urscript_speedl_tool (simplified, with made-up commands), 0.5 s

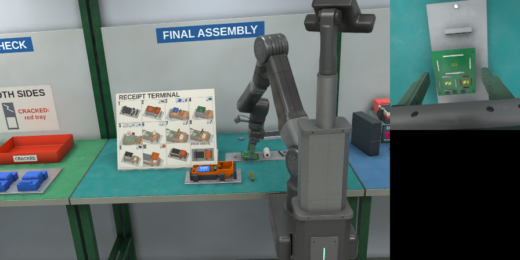R 196 809 1783, -21 98 1, 7 0 100, 82. Base. Camera 840, -3 36 93, 100 7 0

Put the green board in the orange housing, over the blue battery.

speedl(in_tool([-0.002, -0.001, 0.011, 0.00, 0.00, 0.00]), a=5)
rq_move(109)
set_base([0.000, 0.000, 0.000])
